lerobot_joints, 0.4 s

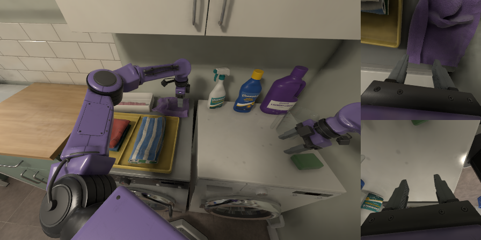R joints 111 34 59 68 -19 -86 -70, 610 -173 112, -5 39 -92, -89 -43 -14, 56. L joints 115 41 53 66 -41 -92 -19, 632 359 103, 8 6 -100, 90 44 9, 53. Torso joints 706. Base. Head 32 46. Camera 119 42 573, 59 37 -72, 53 -85 0
{"right_j1.pos": 111.3, "right_j2.pos": 33.5, "right_j3.pos": 59.1, "right_j4.pos": 68.3, "right_j5.pos": -18.5, "right_j6.pos": -86.2, "right_j7.pos": -69.8, "right_grip.pos": 60, "left_j1.pos": 115.1, "left_j2.pos": 40.6, "left_j3.pos": 52.5, "left_j4.pos": 65.8, "left_j5.pos": -41.4, "left_j6.pos": -91.9, "left_j7.pos": -19.1, "left_grip.pos": 56, "t1.pos": 705.9, "forward.pos": 0.0, "left.pos": 0.0, "turn_left.pos": 0.0, "pan.pos": 32.0, "tilt.pos": 46.1}

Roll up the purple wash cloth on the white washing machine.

{"right_j1.pos": 111.4, "right_j2.pos": 33.6, "right_j3.pos": 59.1, "right_j4.pos": 68.4, "right_j5.pos": -18.5, "right_j6.pos": -86.2, "right_j7.pos": -69.8, "right_grip.pos": 60, "left_j1.pos": 112.5, "left_j2.pos": 37.8, "left_j3.pos": 52.8, "left_j4.pos": 63.6, "left_j5.pos": -40.0, "left_j6.pos": -90.3, "left_j7.pos": -19.4, "left_grip.pos": 56, "t1.pos": 705.9, "forward.pos": 0.0, "left.pos": 0.0, "turn_left.pos": 0.0, "pan.pos": 32.0, "tilt.pos": 46.1}
